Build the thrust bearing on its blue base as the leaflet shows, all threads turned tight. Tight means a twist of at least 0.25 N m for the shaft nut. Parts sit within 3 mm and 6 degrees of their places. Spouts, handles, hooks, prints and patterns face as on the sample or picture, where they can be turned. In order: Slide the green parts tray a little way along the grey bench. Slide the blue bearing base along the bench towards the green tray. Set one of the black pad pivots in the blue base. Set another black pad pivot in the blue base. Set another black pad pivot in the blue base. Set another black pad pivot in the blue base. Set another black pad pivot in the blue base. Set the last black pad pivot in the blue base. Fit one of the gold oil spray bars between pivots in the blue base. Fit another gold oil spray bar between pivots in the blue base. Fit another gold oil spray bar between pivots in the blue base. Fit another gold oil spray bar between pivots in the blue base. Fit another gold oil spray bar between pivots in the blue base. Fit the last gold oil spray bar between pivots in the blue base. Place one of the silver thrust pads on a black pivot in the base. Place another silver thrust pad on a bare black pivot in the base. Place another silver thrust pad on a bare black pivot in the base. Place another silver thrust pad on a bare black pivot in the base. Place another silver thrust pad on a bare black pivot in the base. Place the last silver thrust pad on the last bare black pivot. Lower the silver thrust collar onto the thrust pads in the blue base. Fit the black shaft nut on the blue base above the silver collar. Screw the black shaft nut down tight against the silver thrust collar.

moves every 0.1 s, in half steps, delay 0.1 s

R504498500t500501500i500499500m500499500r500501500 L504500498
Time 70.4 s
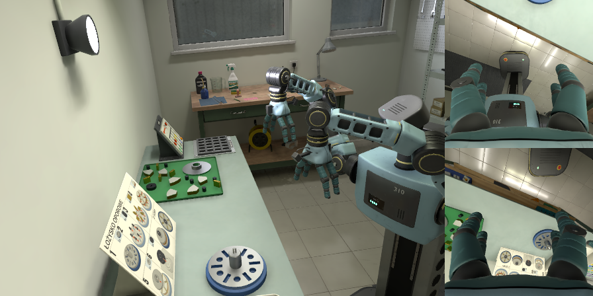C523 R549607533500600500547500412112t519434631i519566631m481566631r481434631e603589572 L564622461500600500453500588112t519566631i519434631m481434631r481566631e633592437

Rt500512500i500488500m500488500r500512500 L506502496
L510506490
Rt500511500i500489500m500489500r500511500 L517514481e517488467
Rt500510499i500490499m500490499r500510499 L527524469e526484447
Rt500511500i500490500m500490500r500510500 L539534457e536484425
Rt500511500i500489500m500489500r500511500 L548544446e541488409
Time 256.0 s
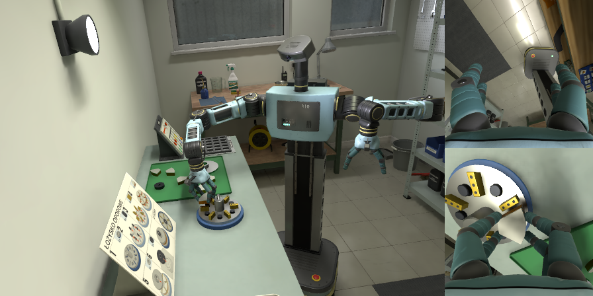C523 R468674536509600496413510549034t519466632i519515630m481515630r481464632e467614615 L627641515500600500409500543112t519566631i519434631m481434631r481566631e697598543

R501502503
R501504503
R501508503
R502510501
R504508501
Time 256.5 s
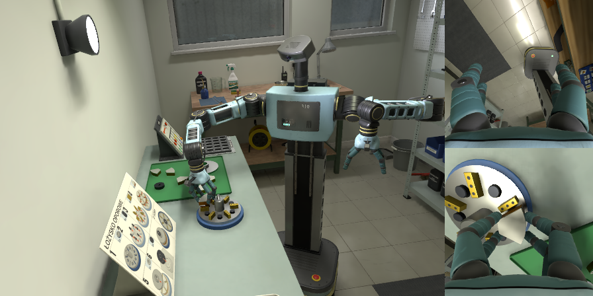C523 R468675536509600496414510550034t519466632i519515630m481515630r481464632e468614614 L627641515500600500409500543112t519566631i519434631m481434631r481566631e697598543

R504506501
R507504500
R504504501
R504506501
R502506501
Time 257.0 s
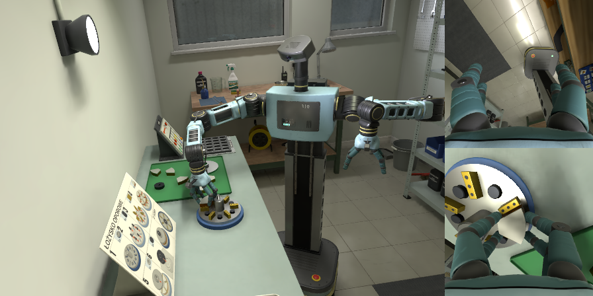C523 R469678535509600496414510550034t519466632i519515630m481515630r481464632e468615614 L627641515500600500409500543112t519566631i519434631m481434631r481566631e697598543

hold
R501500503t500501499
hold
hold
Rt499505499
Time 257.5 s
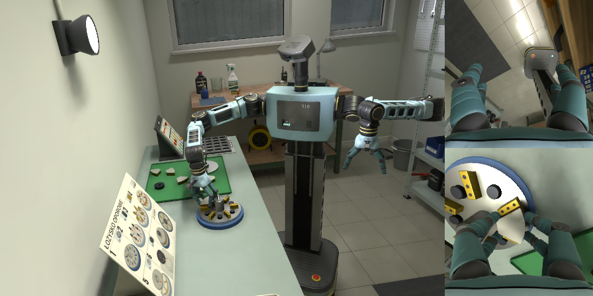C523 R469679535509600496414510549035t519463631i519514630m481514629r481463632e468616614 L627641515500600500409500543112t519566631i519434631m481434631r481566631e697598543

Rt499496499i500508500m500506500r500493500
Rt499491499i500507499m500507499r500488500
Rt500486499i500506498m500506498r500485499
Rt500489500i500507499m500506498
R501502503t500499501i500507501m500507501r500499499
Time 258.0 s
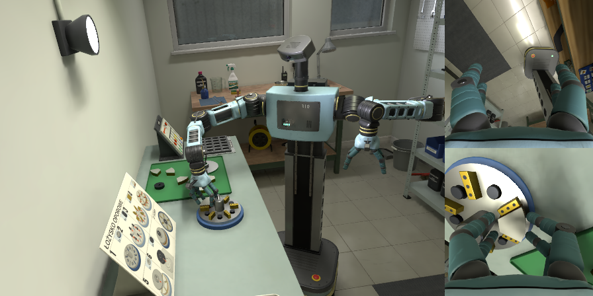C523 R469678535509600496414510549051t518453630i519520628m481519628r481453632e468616614 L627641515500600500409500543112t519566631i519434631m481434631r481566631e697598543

Rt500506501m500505502r500505499
R503498499t501511501m500502502r500508499
R502498501t500506500i500501501r500508499
Rt500501500i500500501m500499501r500503500
R501500503r500499500
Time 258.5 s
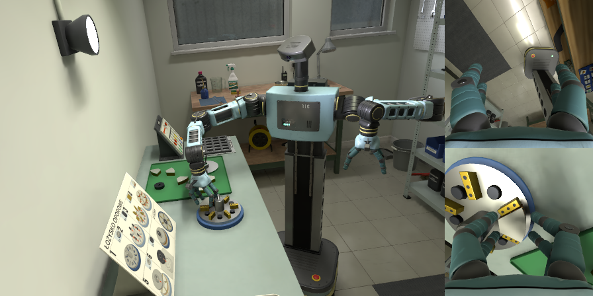C523 R469679535509600496414510549051t519459631i519526630m481524630r481459631e468616614 L627641515500600500409500542112t519566631i519434631m481434631r481566631e697598543

Rm500500501
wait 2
R501490503
R501480503
R501462503
R499450504
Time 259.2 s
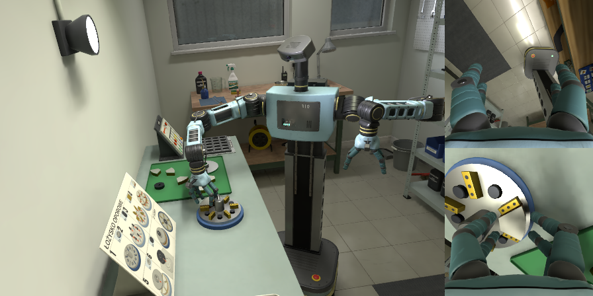C523 R469677535509600496414510549052t519457631i519526631m481524631r481458631e468615614 L627641515500600500409500543112t519566631i519434631m481434631r481566631e697598543

R494440520
R484442540502502501500
R468460570502506504500
R457482597504510505500
R448500613504512508500
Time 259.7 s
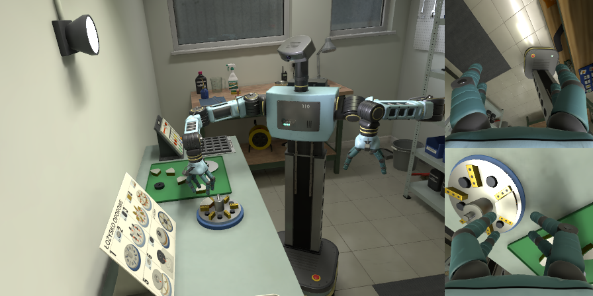C523 R466666543507600496415508551052t519457631i519526631m481524631r481457631e466611620 L627641515500600500409500543112t519566631i519434631m481434631r481566631e697598543

R447510619507514507500
R447514619507514507500
R447516619507514507500
R448516617506514509500
R447514619506514509500
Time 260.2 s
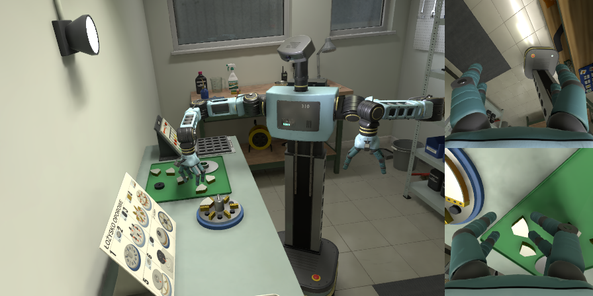C523 R454669568501600499420501560052t519457631i519526631m481524631r481457631e466608642 L627641515500600500409500543112t519566631i519434631m481434631r481566631e697598543

R448514617507514507500
R449514616507514507500
R453518606505512506500
R458520592504510505500
R467524575505508503500e517492539
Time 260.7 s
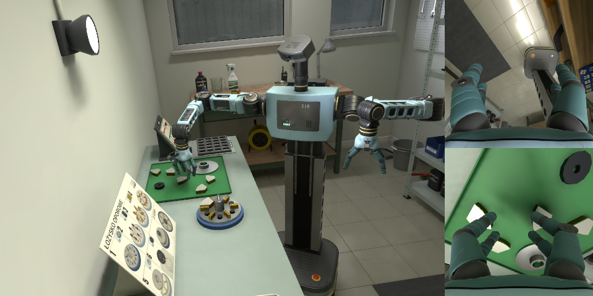C523 R442672593496600503426495568052t519457631i519526631m481524631r481457631e471603660 L627641515500600500409500543112t519566631i519434631m481434631r481566631e697598543

R476526556
R486528534
R493528517502502501500
R498522506
R502514501
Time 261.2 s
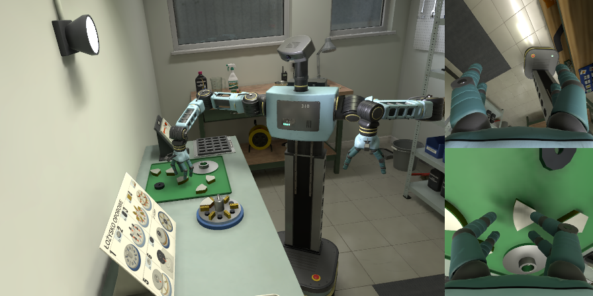C523 R438678602495600505429493570052t519457631i519526631m481524631r481457631e474601665 L627641515500600500409500543112t519566631i519434631m481434631r481566631e697598543

R502508501
hold
hold
hold
Rt500508500i500510500m500510500r500508500
Rt500519500i500515501m500515501r500513500
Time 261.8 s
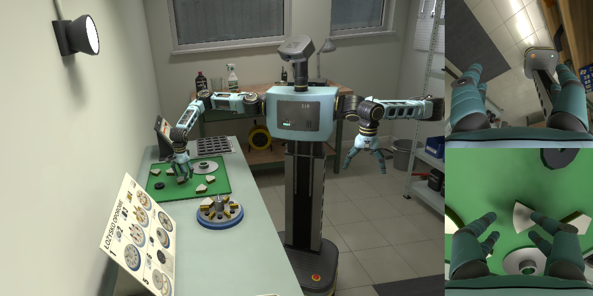C523 R438680602495600506429492570052t519457631i519526631m481524631r481458631e473602664 L627641515500600500409500543112t519566631i519434631m481434631r481566631e697598543

Ri500515501m500515501
Ri500512500m500514500r500511500
Rr500509501
Rt500501500r500507500
hold
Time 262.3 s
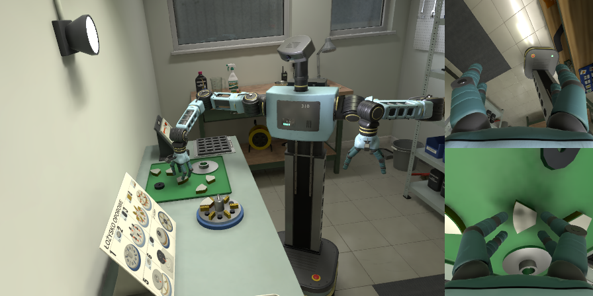C523 R438680602495600506429492570050t519476631i519543631m481543631r481473631e473602664 L627641515500600500409500543112t519566631i519434631m481434631r481566631e697598543

hold
Ri500501500
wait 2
R501510503
R498522503501498503500
R498532503
R499532502
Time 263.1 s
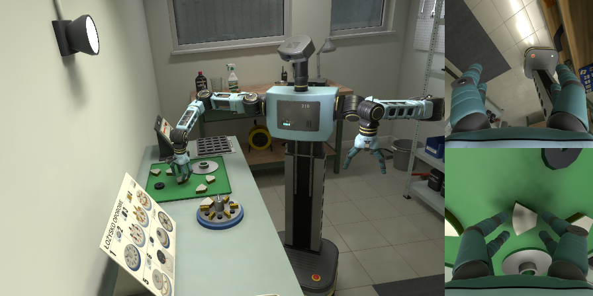C523 R437682602494600506429492570052t519476631i519544631m481544631r481476631e473602664 L627641515500600500409500543112t519566631i519434631m481434631r481566631e697598543

R501526503
R502518501
hold
hold
hold
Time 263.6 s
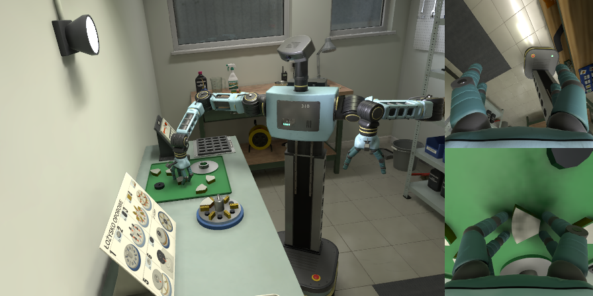C523 R437687602494600506429491569052t519476631i519544631m481544631r481476631e472603662 L627641515500600500409500543112t519566631i519434631m481434631r481566631e697598543

Rt500508500i500492500m500492500r500507500
Rt500509500i500486500m500486500r500512498
Rr500512498
Ri500488500m500488500r500512497
Rt500504499i500487499m500487499r500513495
Rt500506499i500487499m500487499r500514495
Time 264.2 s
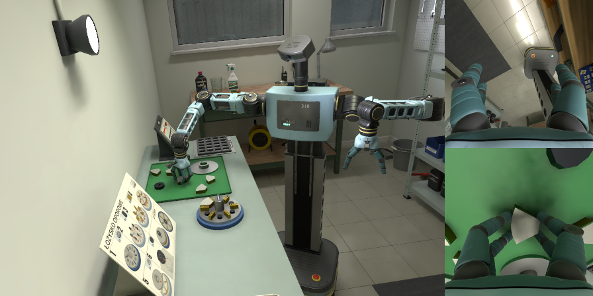C523 R437687602494600506429491569037t519482632i519536631m481535632r481483631e472603662 L627641515500600500409500543112t519566631i519434631m481434631r481566631e697598543

Rt500508498
Rt500510497m500489499
Rt499511496r500513495
Rt499512495
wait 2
R502492501
R502484501
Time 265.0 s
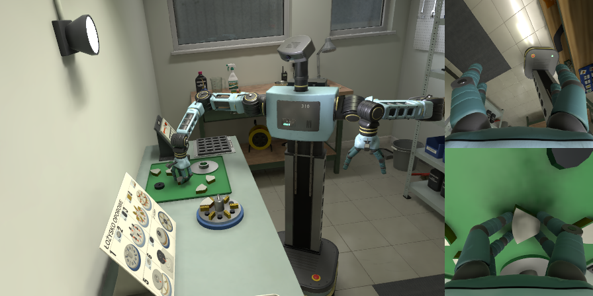C523 R437687602493600506429491569035t518485631i519536632m481535632r481485630e472603662 L627641515500600500409500543112t519566631i519434631m481434631r481566631e697598543

R502468501
R502450501
R505430496500498500500
R508410489
R516392477500496500500
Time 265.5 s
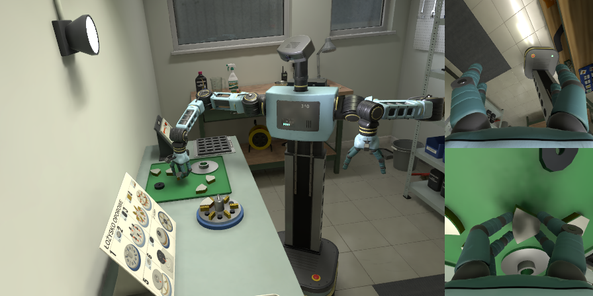C523 R437678602494600506428491569035t518485631i519536632m481535632r481485630e473601664 L627641515500600500409500543112t519566631i519434631m481434631r481566631e697598543

R522386462500494500500
R534406434500492500500
R547436408500492500500
R558468392500492500500
R564486384500492500500
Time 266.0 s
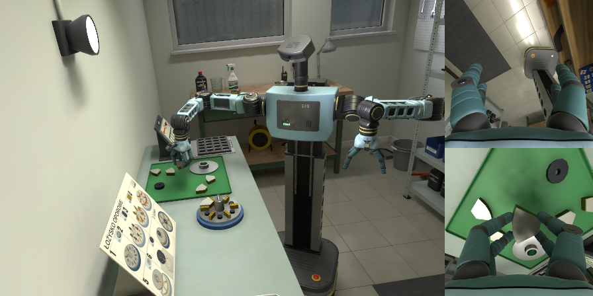C523 R444659589493600505425491566035t518485631i519536632m481535632r481485630e471602661 L627641515500600500409500543112t519566631i519434631m481434631r481566631e697598543

R570494385500492500500
R573496385500492500500e474520394
R576498390500492500500
R578498391500490500500
R581498393499490502500
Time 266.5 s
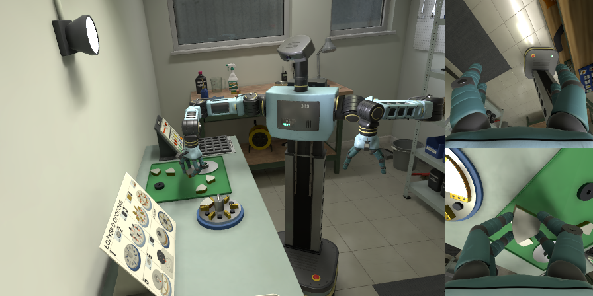C523 R458659564493600506421491561035t518485631i519536632m481535632r481485630e465607640 L627641515500600500409500543112t519566631i519434631m481434631r481566631e697598543

R585496396499490502500
R588496398499492502500
R591496400500492500500
R595498403498492499500
R595498405498492499500
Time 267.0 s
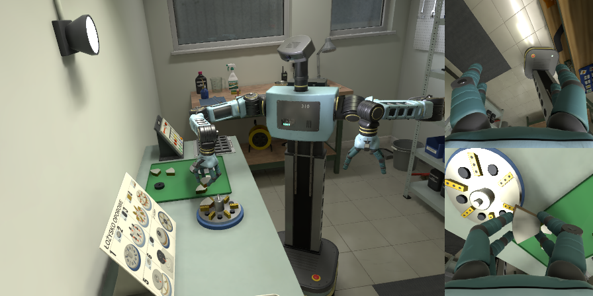C523 R477659541492600506417490555035t518485631i519536632m481535632r481485630e467610616 L627641515500600500409500543112t519566631i519434631m481434631r481566631e697598543

R597500409497492501500
R597504414499492502500
R585522427499492502500
R569540443
R544554465498496499500
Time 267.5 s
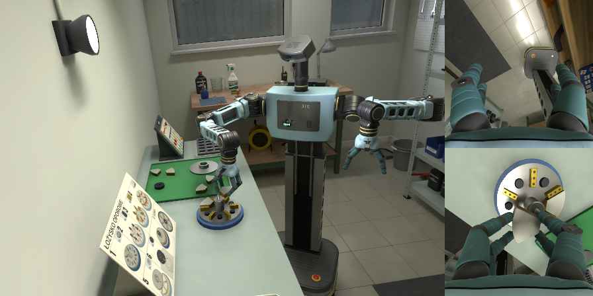C523 R497661522492599506414490550035t518485631i519536632m481535632r481485630e477612593 L627641515500600500409500543112t519566631i519434631m481434631r481566631e697598543

R525554481498496499500
R512548494
R503536499
R502524501
R501514503
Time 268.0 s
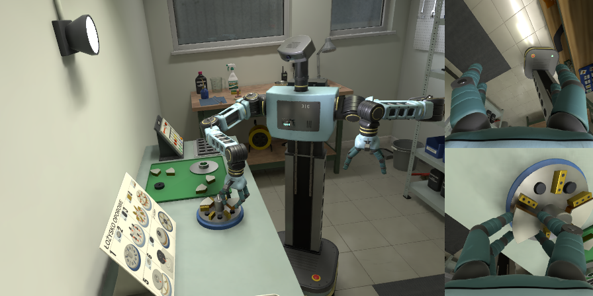C523 R501672518492600506413490549035t518485631i519536632m481535632r481485630e482616588 L627641515500600500409500543112t519566631i519434631m481434631r481566631e697598543

R501506503
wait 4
R501498503
hold
R499498504
hold
hold
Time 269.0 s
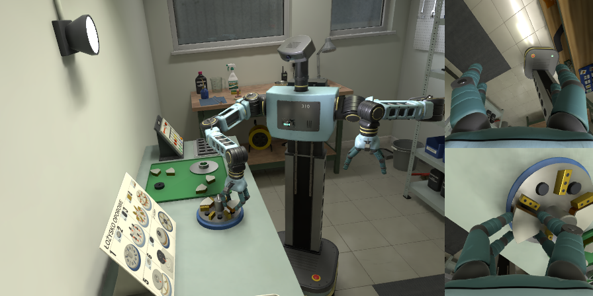C523 R502674518492600505413490549035t518485631i519536632m481535632r481485630e482617588 L627641515500600500409500543112t519566631i519434631m481434631r481566631e697598543

hold
R498500503
R496504502
R496508502
R498510503
R498508503
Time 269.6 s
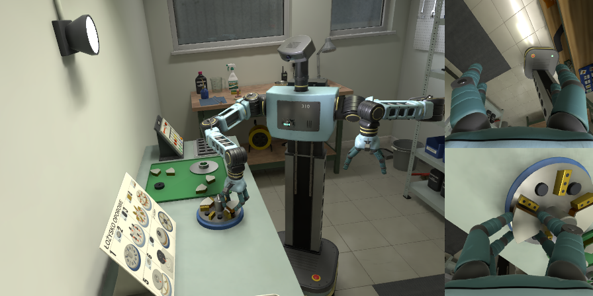C523 R501675518492600505413490549035t518485631i519536632m481535632r481485630e482618588 L627641515500600500409500543112t519566631i519434631m481434631r481566631e697598543

R497506505
R495504507
R497506505
R498506503
R498506503
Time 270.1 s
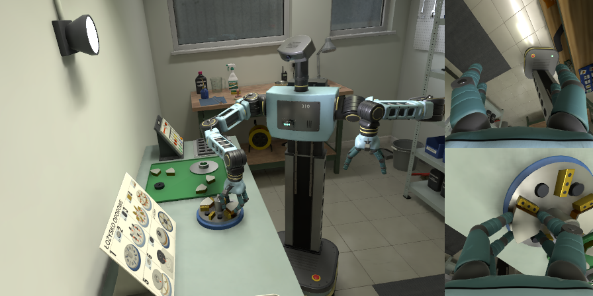C523 R500677518492600505413490549035t518485631i519536632m481535632r481485630e481619589 L627641515500600500409500543112t519566631i519434631m481434631r481566631e697598543

hold
R501500503
hold
hold
Rt500485500i500508500m500508500r500492500
Rt500487499i500511500m500511500r500493499
